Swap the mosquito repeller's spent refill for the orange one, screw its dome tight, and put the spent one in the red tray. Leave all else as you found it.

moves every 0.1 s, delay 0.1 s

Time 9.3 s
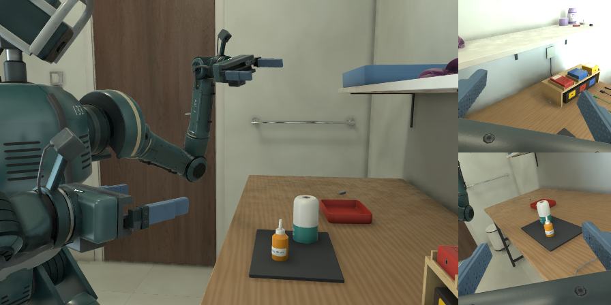C508 R472535380559507580581501441110e376568323 L521483487571506430432530433110e469553542

hold
R500498500 L500498500
R500493500e500493500 L500493500e500493500
R500487500e499486500 L500487500e500487499
R500482500e500481500 L500482500e500482500
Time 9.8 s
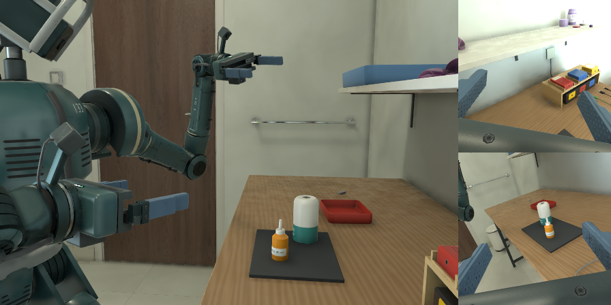C508 R472531380559507580581501441110e376565323 L521480487571506430432530433110e469549542

R500477500e501479499 L500477500e501477502
R500475500e502478499 L500475500e501475502
R500476500e501478499 L500476500e501476501
R500479500e500480500 L500479500e500479500
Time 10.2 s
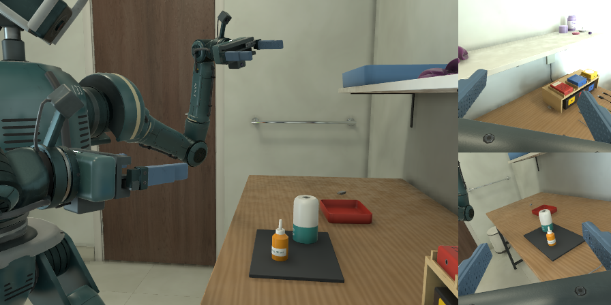C508 R472521380559507580581501441110e376555323 L521470487571506430432530433110e469538542

R500481500e500480500 L500480500e500480500
R500482500e499481501 L500482500e499482499
R500481500e500480500 L500481500e500481500
R500479500e500480500 L500480500e500480500
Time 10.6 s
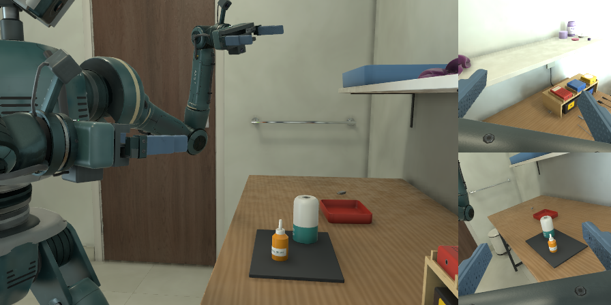C508 R472512380559507580581501441110e376546323 L521461487571506430432530433110e469530542

R500481500e500480500 L500481500e500481500
R500481500e500481500 L500481500e500481500
R500481500e500481500 L500481500e500481500
R500482500e500482501 L500482500e500482499
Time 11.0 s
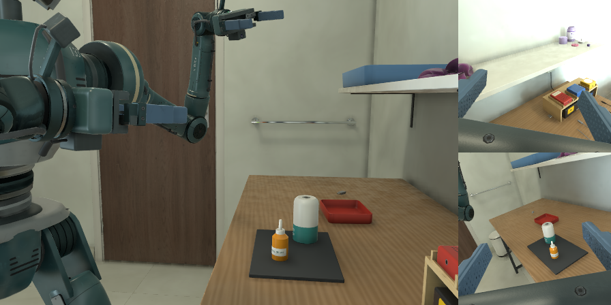C508 R472503380559507580581501441110e376538323 L521452487571506430432530433110e469521542

R500483500e499481501 L500483500e499483499
R500486500e497482502 L500485500e499486498
R500491500e498488502 L500491500e499491498
hold
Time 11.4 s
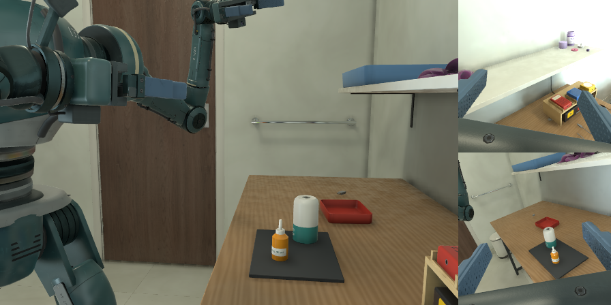C508 R472497380559507580581501441110e375531323 L521446487571506430432530433110e469515542

hold
hold
hold
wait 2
B501503503
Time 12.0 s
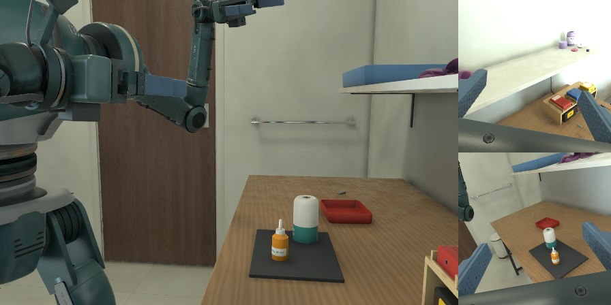C508 R472497380559507580581501441110e376531323 L521446487571506430432530433110e469515542

B503508507
B505513510
B507517513
B508521517
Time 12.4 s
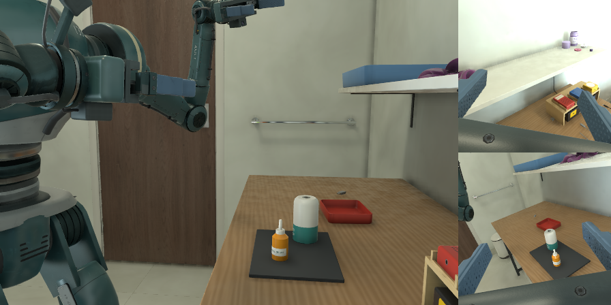C508 R477497385557507582582501443110e383531326 L523446493573506432434530432110e470515547

B509525520
B510528522
B511531524
B512533526
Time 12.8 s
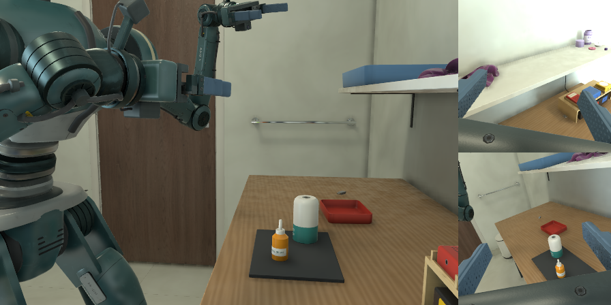C508 R489497399552507585585501448110e401531335 L528446509577506437438530428110e472515562

B512535528
B513536529
B513537530
B513536530
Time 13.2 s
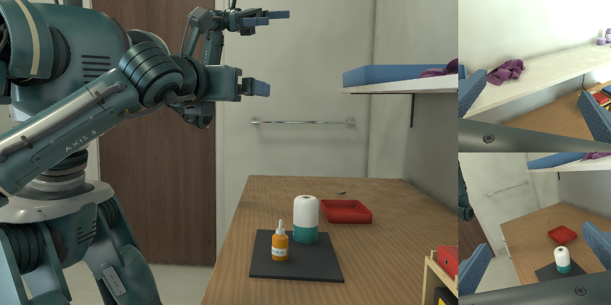C508 R505497419544507589590501456110e422531348 L534446533582506444445530422110e473515580

B513537529
B513536528
B512534527
B511532526
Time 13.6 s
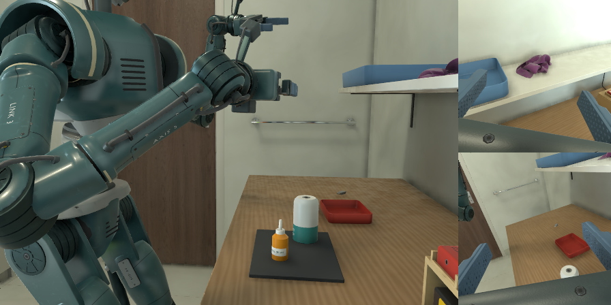C508 R519497442536507593593501464110e443531363 L538446557587506451452530418110e473515598

B510529523
B509525521
B508522518
B507518515
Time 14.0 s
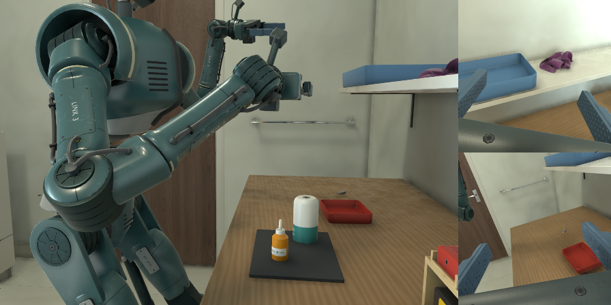C508 R527497458530507595595501470110e454531372 L538446574590506457457530415110e472515609

B506514511
B504510508
B502505504
hold
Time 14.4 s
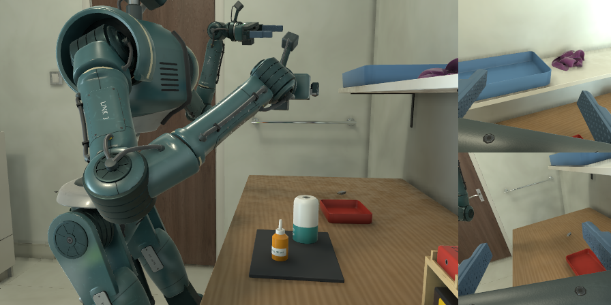C508 R532497468526507596596501474110e462531379 L539446584592506460460530413110e471515617

hold
hold
hold
R500502500498499501480 L501510496500506505480
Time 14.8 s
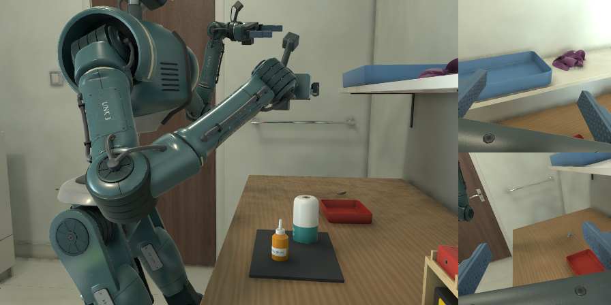C508 R532497468526507596596501474110e462531380 L539446585592506461461530413110e471515617

R500504498496497501500 L503521490499511510500
R501507498494496502500 L507535483499514512500
R501509499492495503500 L510545475499515511500
R500512500489494503500 L510550470499514510500
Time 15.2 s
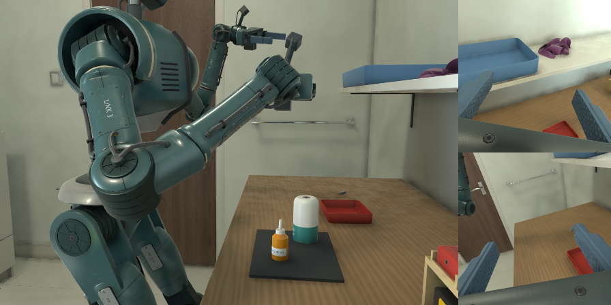C508 R532499467521514597598501478090e465528379 L541458579582519445442522421090e470519615

R500516501487493503500 L508551466499513509500
R500520502485492503500 L507550465499511507500
R499523504484492504500 L506549465500510506500
R499526504482493503500 L505549464500510505500
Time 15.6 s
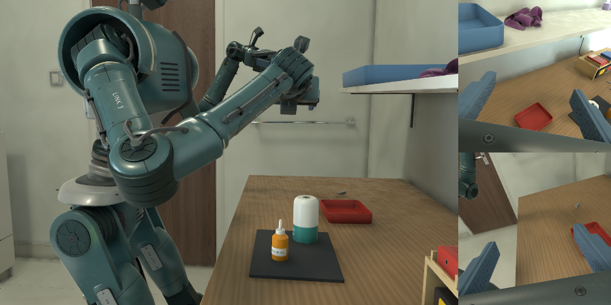C508 R532507468509535593599503489090e473523379 L545480564567527431426513434090e467530608

R499527504481493502500 L504548463500510505500
R500528504481493502500 L504547462500509504500
R501529504481494502500 L503548461499509504500
R502528503481495501500 L501547462500508503500
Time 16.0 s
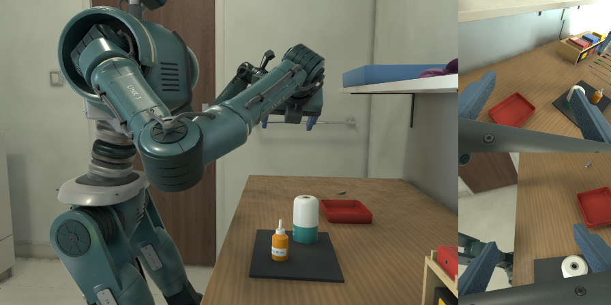C508 R532519470498561579600505498090e483518382 L547502547554531422417508445090e464538601

R503528503481495500500 L500546462500508503500
R505529502480496500500 L500546461500509503500
R506529501480497499500 L500547461500509503500
R507527501480497499500 L499545461500508502500
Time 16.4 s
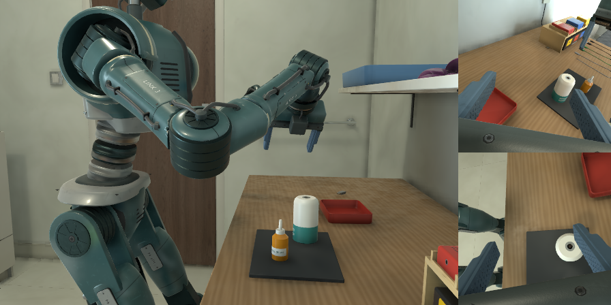C508 R534532471493582557600506503090e492515388 L547523529542533415410503457090e462544594

R509526500480498498500 L498545460500508502500e502514477
R510524499481499497500 L497545460501509502500e503514476
R511522499481499497500 L496544460501509501500
R511519499482499497500 L496544461500508501500
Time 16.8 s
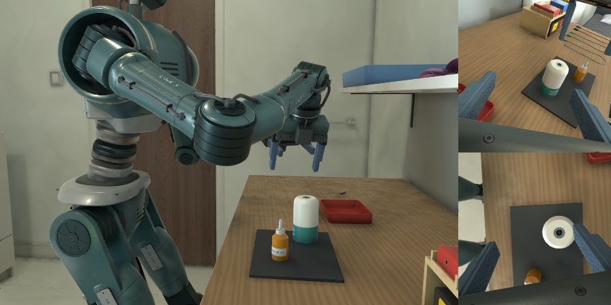C508 R538544471494595530600505504090e500512397 L546543511529534411405501470090e464550583

R511516499484500497500 L495545460500508501500
R510513499487500497500 L495544460500509500500
R509510500490500497500 L495542462500509500500
R507507500492500498500 L495537468501507501500e507507476
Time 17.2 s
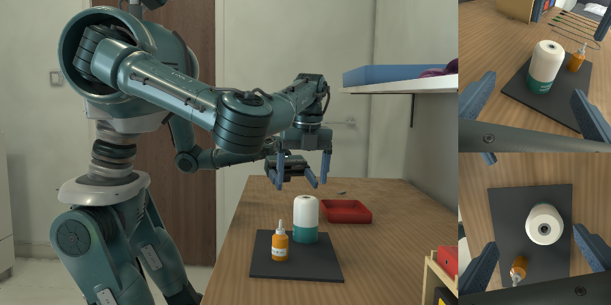C508 R543550471498600508600502504090e505510404 L544563493516534407402500483090e467554572

R505505499494500498500 L496527477501505500500
R503502500497500499500 L497514488500503500500
hold
L500500500
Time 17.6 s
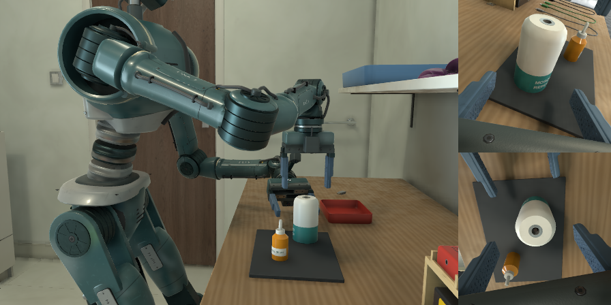C508 R545552471500600500600500504090e506509407 L543573485510534406401500489090e469555567

R499500500500500500500
R499502500500501500486 L501500498500500500486
R500511500500502500500 L502504489
R501520500500504500500 L503509478499500499500
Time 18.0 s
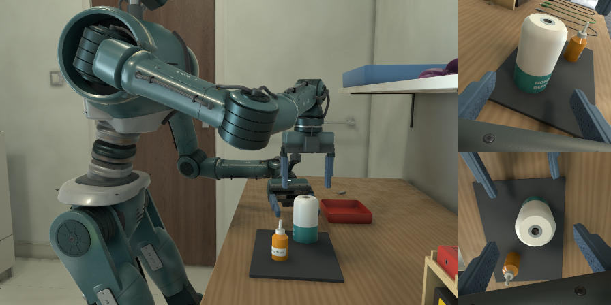C508 R544552471500600500600500503090e506510407 L543572485510534407401500489088e469555567

R501527501500506500500 L505512470
R500529500500506499500 L505513467
R500522500500504499500e496507500 L503511475
R500513500500503500500 L501506485
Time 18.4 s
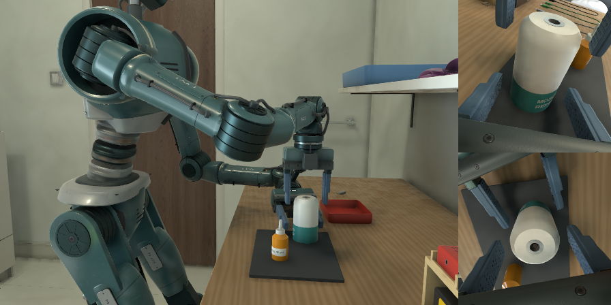C508 R544565471500600500600500495076e504515407 L545578471510533406401500489076e473556557

R501505500 L500503494
hold
L501499500
R499500501500500500460 L501499500500500500460
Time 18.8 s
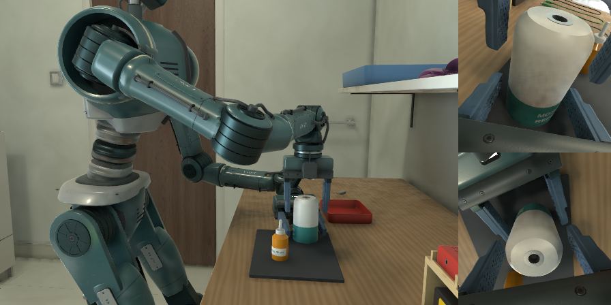C508 R545567471500600500600500493076e504516408 L545579468510533406401500489076e473556555

R499500500500500500460 L500500500500500500460
R500500500500500500460 L500500500500500500460
R500500500500500500460 L500500500500500500460
R500500500500500500460 L500500500500500500460
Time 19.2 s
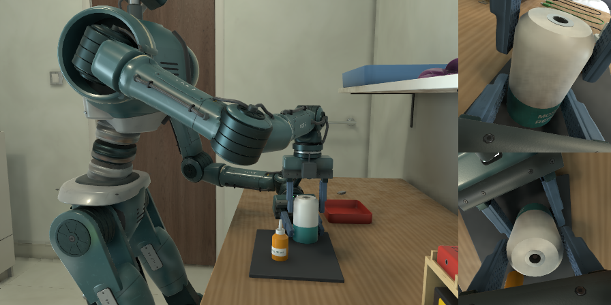C508 R545567471500600500600500492058e504516408 L545579468510533406401500489058e473556555

R500500500500500500490 L500500500500500500490
R500500500500500500490 L500500500500500500490
R500500500500500500490 L500500500500500500490
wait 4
R500500500500475500500
R500500500500451500500
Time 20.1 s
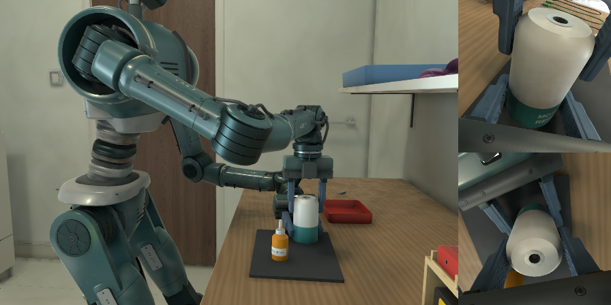C508 R545567471500600500600500508057e504515407 L545579468511533406401500489058e473556556

R500500500500443500500e505487496
R500500500500441500500
R500500500500442500500
R500500500500442500500
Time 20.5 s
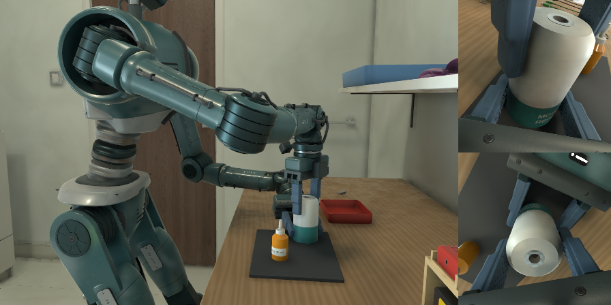C508 R545567471501600500557500582057e506510406 L545579468511533406401500489058e473556556

R500500500500442500500e503489497
R500500500501442500500
R500500500500442500500
R500500500500442500500
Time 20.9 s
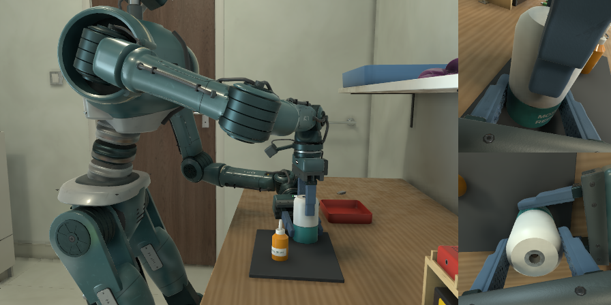C508 R545566471501600500473500596057e507506405 L545579468510533406401500489058e473556556

R500500500500441500500e503490499
R500500500500442500500
R500500500500442500500
R500500500500442500500
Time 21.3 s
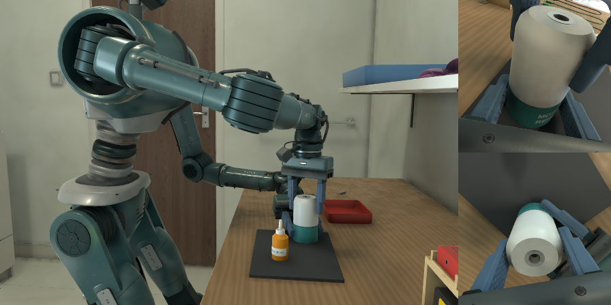C508 R545566471501600500408501539057e508502405 L545579468510533406401500489058e473556556

R500500500500442500500e503490500
R500500500500443500500
R500500500500442500500
R500500500500442500500
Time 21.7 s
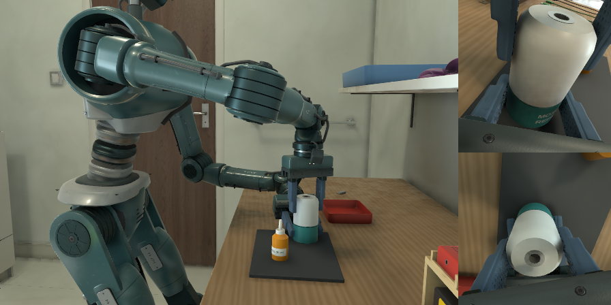C508 R545566471501600500412501453057e509499405 L545579468510533406401500489058e473556556

R500500500500442500500
R500500500500442500500e502491500
R500500500500442500500
R500500499500442500500
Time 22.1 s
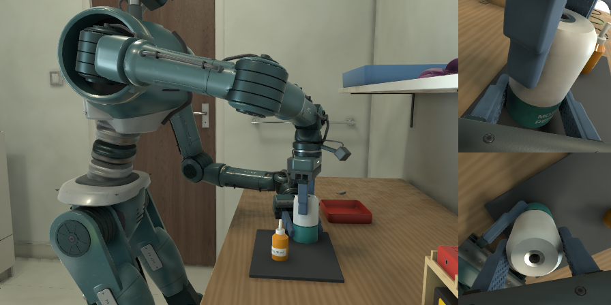C508 R545566471501600500481500402057e510496406 L545579468510533406401500489058e473556556

R500500499500442500500
R500500499500446500500
R500500499500463500500
R500500499500481500513e501494500
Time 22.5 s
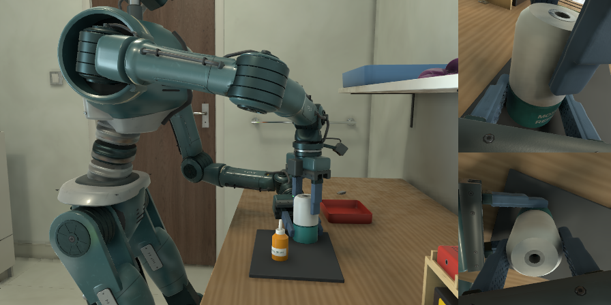C508 R545566471501600500553500415057e510495406 L545579468510533406401500489058e473556556

R500500500500493500500
hold
hold
R500500500500504500500
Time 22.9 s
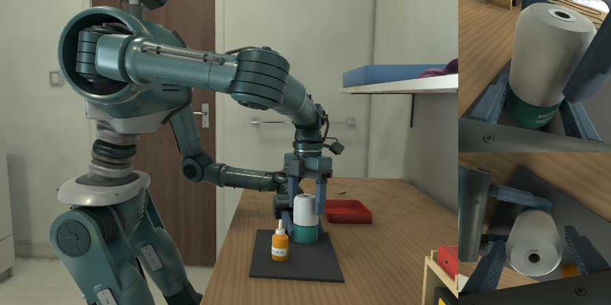C508 R545566471501600500559500419070e511494406 L545579468510533406401500489058e473556556

R500500500500524500500
R500500500500546500500
R500500500500555500500
R500500500500555500500
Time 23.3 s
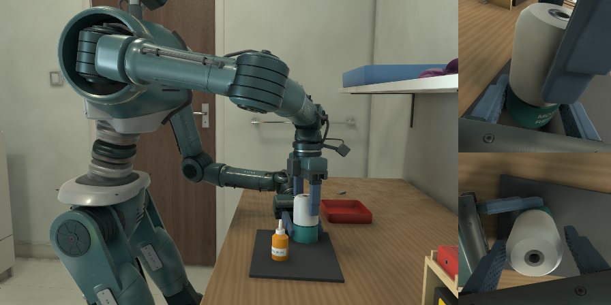C508 R545566471501600500515500401070e510495406 L545579468510533406401500489058e473556556

R500500500500556500500e499504500
R500500500500557501500
R500500500500557500500
R500500500500556500500e498505498
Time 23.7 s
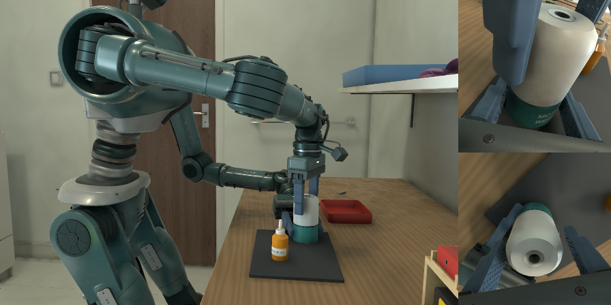C508 R545566471501600500427501432070e509498405 L545579468510533406401500489058e473556555

R500500500500556500500
R500500500500557500500
R500500500500556500500e499504500
R500500500500556501500
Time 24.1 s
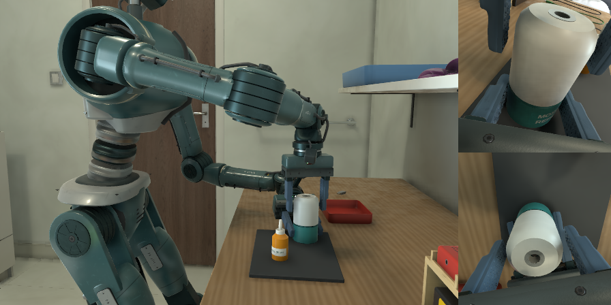C508 R545566471501600500401501511070e509501405 L545579468510533406401500489058e473556556

R500500501500557501500
R500500501500557500500
R500500500500556500500
R500500500500556500500e498506500
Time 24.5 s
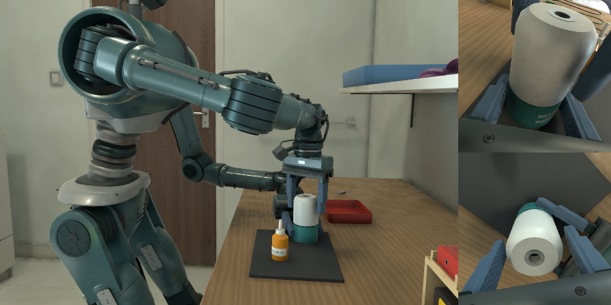C508 R545566471501600500444500583070e508504405 L545579468510533406401500489058e473556556

R500501500500556500500
R500500500500555500500
R500500500500556500500
R500500500500553500500e498506501
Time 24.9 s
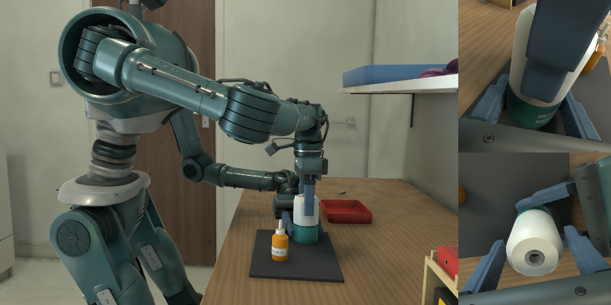C508 R545566471501600500527500596070e506508406 L545579468510533406401500489058e473556556

R500500500500533500500
R500500500500511500500
hold
hold
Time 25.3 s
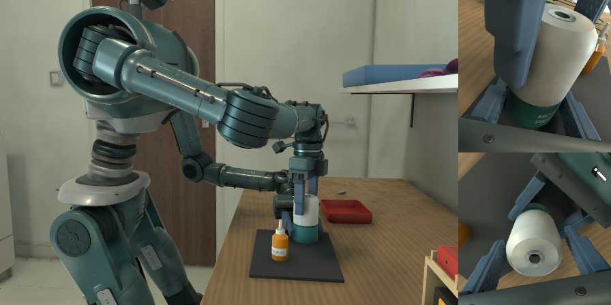C508 R545566471501600500554500584070e506509406 L545579468510533406401500489058e473556556

R501499500500499500496
R501499500500500500460
R500499500500500500460
R500500500500500500460
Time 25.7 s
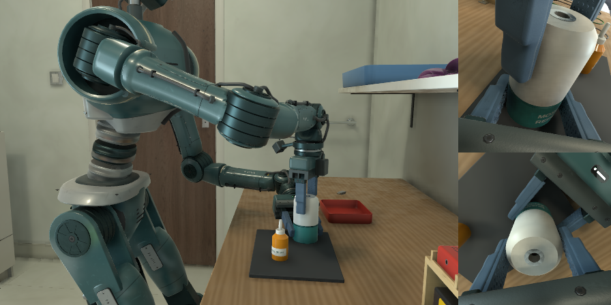C508 R545566471500600500554500584057e506509406 L545579468510533406401500489058e473556556

R500500500500500500490
R500500500500496500490
R500500500500476500490
R500500500500455500500
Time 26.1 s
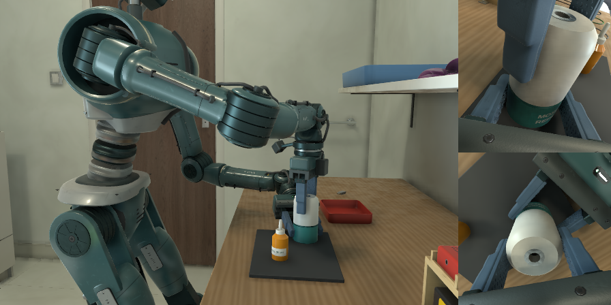C508 R545566471501600500539500592057e506508406 L545579468510533406401500489058e473556556

R500500500500446500500
R500500500500444500500e503489498
R500500500500444500500
R500500499500445500500
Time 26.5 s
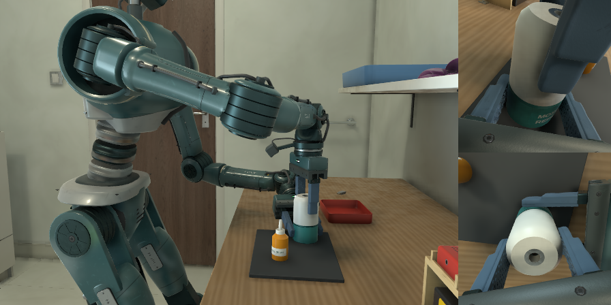C508 R545566471501600500457500590057e508504405 L545579468510533406401500489058e473556556

R500500499500445500500
R500500499500444500500
R500500499500444500500e502490498
R500500499500445500500
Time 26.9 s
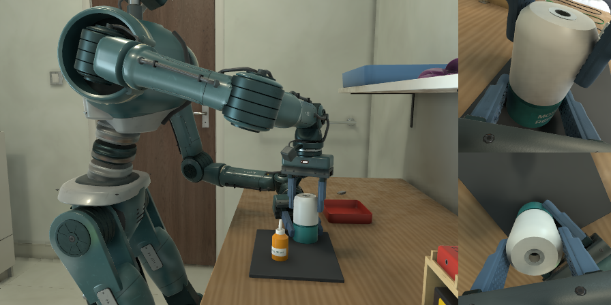C508 R545565471501600500404500527057e509501405 L545579468510534406401500489058e473556556

R500500499500445500500
R501500499500444500500
R501500499500443500500e502492500
R501500499500444500500
